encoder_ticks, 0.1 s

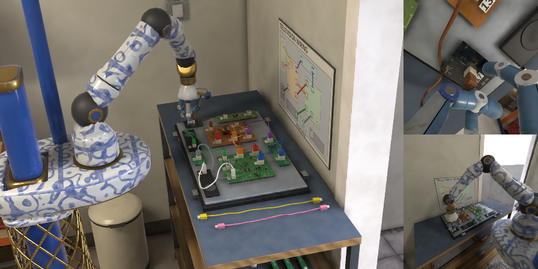R joints -18 46 32 99 -35 47 -122, 428 304 52, 1 -5 -100, -99 -16 0, 39, tips 0 30 107, 23 13 146, -22 14 148. Torso joints 590. Base. Camera 106 -1593 1053, 16 86 -49, 97 -22 -6
1844,2570,2407,3175,1652,2585,662,39,0,30,107,23,13,146,-22,14,148,590,0,0,2048

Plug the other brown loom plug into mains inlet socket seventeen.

1847,2540,2419,3198,1662,2593,667,40,0,30,107,23,13,147,-24,16,148,590,0,0,2048
